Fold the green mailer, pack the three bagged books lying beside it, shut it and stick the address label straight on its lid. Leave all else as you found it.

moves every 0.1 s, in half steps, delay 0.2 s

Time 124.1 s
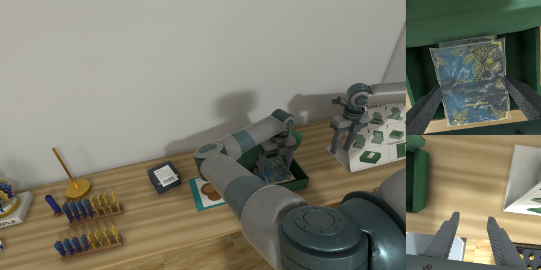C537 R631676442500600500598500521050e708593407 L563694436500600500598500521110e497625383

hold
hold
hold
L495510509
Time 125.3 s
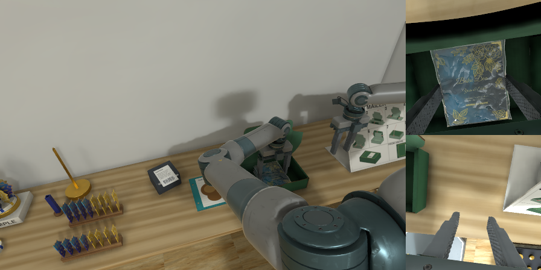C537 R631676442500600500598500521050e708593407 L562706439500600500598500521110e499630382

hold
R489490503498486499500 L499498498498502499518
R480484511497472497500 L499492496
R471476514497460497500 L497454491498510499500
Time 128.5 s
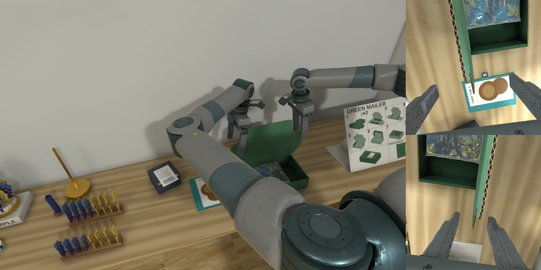C537 R596670466515599500480503598050e660589423 L520670450487599495520498402128e480600382

hold
L501498498
hold
R501498498502500501460 L501498498500500500460
R501498498502500501460 L501498498500500500460
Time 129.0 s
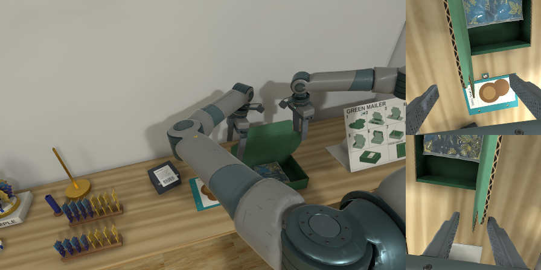C537 R597671466514599500480502598050e660590423 L520671450487599495520498402128e480601382

R501498498500500500460 L501498498500500500460
R501498498500500500485 L501498498500500500460
L501498498502500501460
L501498496502500501460
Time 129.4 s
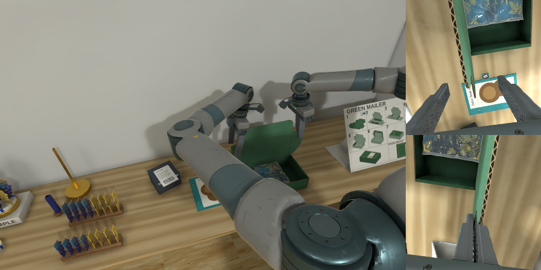C537 R597671466514599501480502598002e660590423 L520671450487599495520498402048e480601382

L501498496500500500463
hold
hold
hold
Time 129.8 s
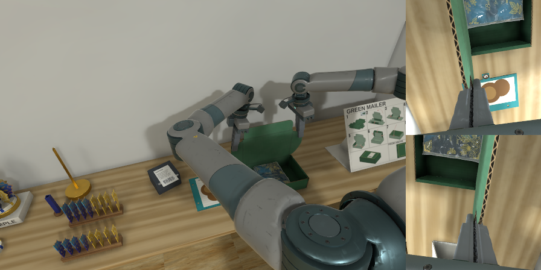C537 R597671466514599501480502598002e660590423 L520671450487599495520498402002e480601382

R502498494500508500500 L502498494500492500500
R501498490502520501500e498498499 L503498490499478502500
R502498486502532501500e496498501 L504498487501466502500e507502504
R501498484502540501500 L506498485499460502500e509502505
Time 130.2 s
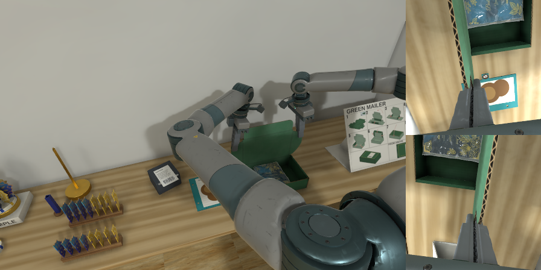C537 R597671466514599500484502599002e660590423 L520671449487599495525498403002e480601382

R499498481500542500500 L507498483499456502500e506502502
R499498481500544500500 L507498483499456502500
R497500480502544501500 L509500482501456502500
R499500477506544502500 L510500480504456501500
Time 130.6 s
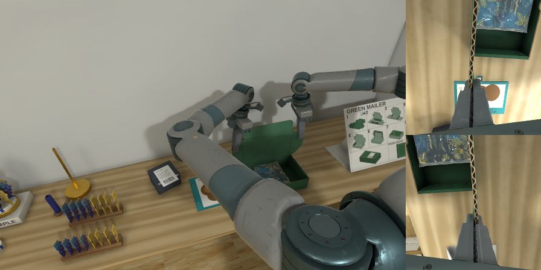C537 R597671463514599497510502599002e661590423 L521671447488599492550499413002e480601382

R497502474510544503500 L513502479506456502500
R497504474510544503500 L513502477508456502500
R497504474509544505500 L513504477508456500500
R495504476509544505500 L514504479508456500500
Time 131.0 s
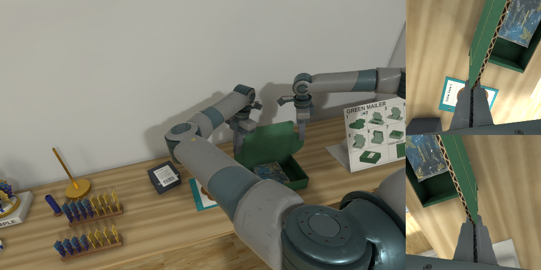C537 R597671459513599498535497594002e663590423 L523671443489599494570503429002e478603380

R495506476510544507500e513504500 L514504479509456498500
R493506475510544507500 L516504480509456498500
R492506477510544507500 L516506480509456498500e492512491
R492506477510544509500 L516506482509456497500
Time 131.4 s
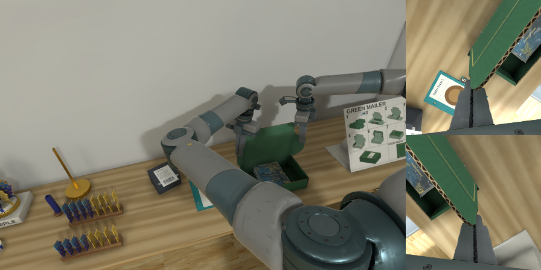C537 R596672455510600501558493581002e667591422 L525672440491600498586507449002e475606378

R492506479510542509500 L518506482509456497500
R492506479510542509500 L517506484509456497500
R489508480510542509500 L517506484510456495500
R489508480509544511500 L517506486510456495500
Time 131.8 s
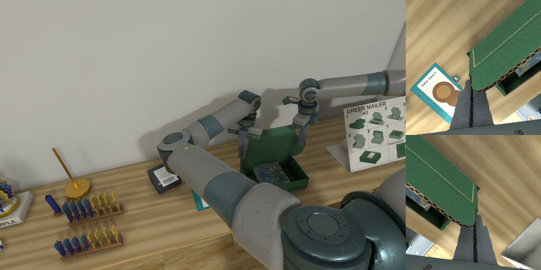C537 R594673452506600504576493564002e670591422 L528673438493600503596508473002e473608376

R489508482509544511500 L517506486511458493500
R488508484509542511500 L518506489511458493500
R488508484509542513500 L518506489511458493500
R487508486509542513500 L517506491511456491500
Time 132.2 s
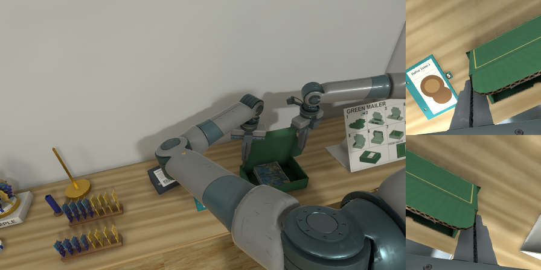C537 R592674449502600509590495543002e672594421 L531674436495600508600505498002e471611374

R487508486509542513500 L517506491511458491500
R487508486508542515500e509514497 L517506492511458491500
R489508488509534513500 L515506492511466491500e495516490
R495508488510522509500 L511506491510478495500
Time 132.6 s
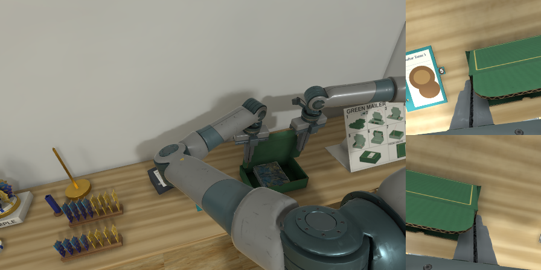C537 R590675447497599514598501519002e675596420 L533675435497599515598500522002e470615371

R499508489511510505500 L505506491509490498500
R501508490512502503500 L503506490508498500500
R503508490510500503500 L503506490508500500500
R503508490510500503500 L503506490508500500500
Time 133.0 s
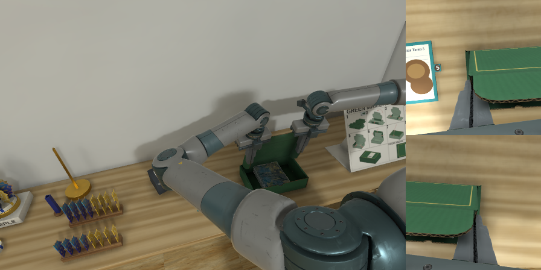C537 R590676445494598520599503513002e677597420 L534676434497598521596497528002e468617370

R503508490510500503500 L503508488510500501500
R503508490510500503500 L503508488510500501500
R503508490510500503500 L501508488508500500500
R503508490510500503500 L501506490508500502500
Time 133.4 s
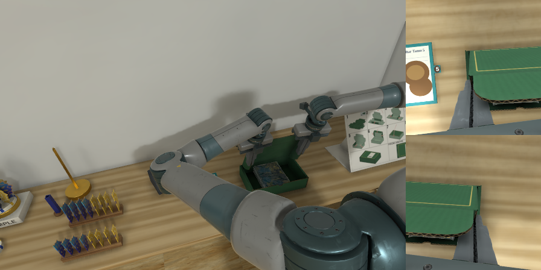C537 R590677444493596526599504513002e678599419 L535677432496596527596497528002e467618368

R503508490510500503500 L501508490508500502500
R503508490510500503500 L503508490508500500500
R503508490510500503500 L503508490508500500500
R503508490510500503500 L503508490508500500500
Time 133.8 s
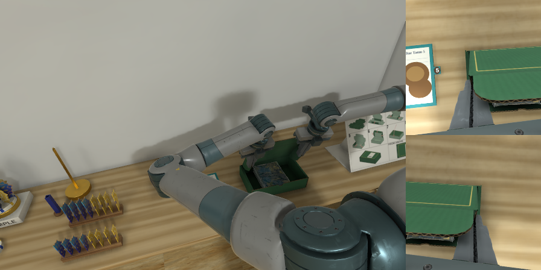C537 R590679443492594532599504513002e680600419 L535679431494594533596496528002e466620366

R503508490510500503500 L501508490508500500500
R503508490508500502500 L501506490508500500500
R502508492508500502500 L501506490508500500500
R502508492508500502500 L503508490508498500500
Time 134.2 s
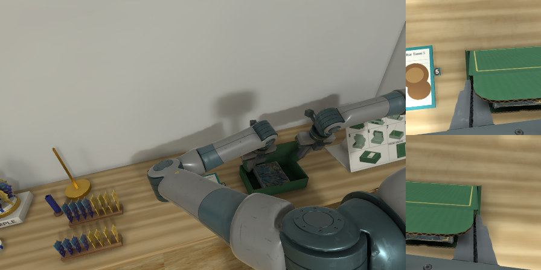C537 R591680442490592538599505514002e680602418 L535680430493592539596496527002e465622364

R503508490510500503500 L503508490508498500500
R503508490510500503500 L503508490508500500500
R503508490510500503500 L501508490508500502500
R502508492510500503500 L501508490508500502500
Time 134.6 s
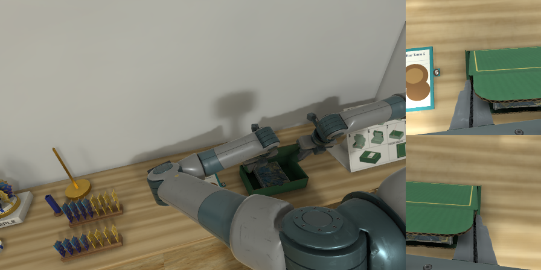C537 R591682440489589544599505514002e681605417 L536682429492589544596495527002e465624362

R502508492510500503500 L501508490508500500500
R500508492510502503500 L500508492508500500500
R502508492510502503500 L502508492508500500500
R502508492510502503500e499512498 L502508492508500500500
